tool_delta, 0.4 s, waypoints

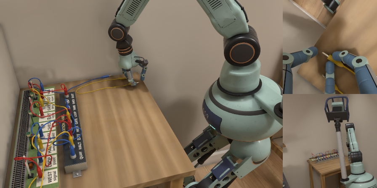R -27 594 1002, 22 97 9, -90 24 -36, 26, tips 0 -35 146, 12 7 147, -12 7 147. Base. Camera 612, 0 55 83, 100 0 0

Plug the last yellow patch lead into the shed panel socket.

R516503494500500500499t500500501i500500500m501499500 B500500500
